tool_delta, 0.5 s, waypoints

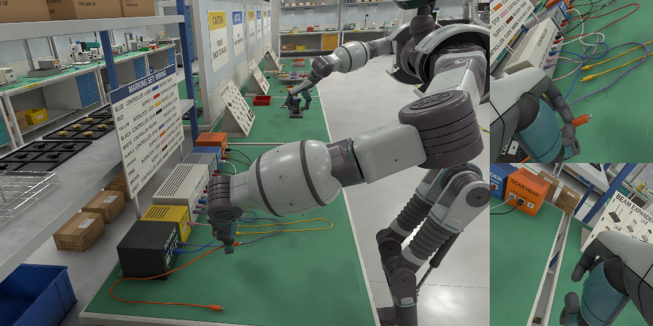R 255 487 1754, 1 100 0, -95 1 31, 10, tips 24 37 133, 26 80 135, 9 55 93. L -84 600 783, -1 100 -1, 33 -1 -94, 0, tips 24 -46 132, 27 -68 135, 9 -55 83. Base. Camera 675, -2 40 92, 100 5 0

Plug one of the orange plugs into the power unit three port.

R500500500500500500500t500500500i500500500m500500500 L628474475501501462500t501494498i501506497m500499497 B500500500
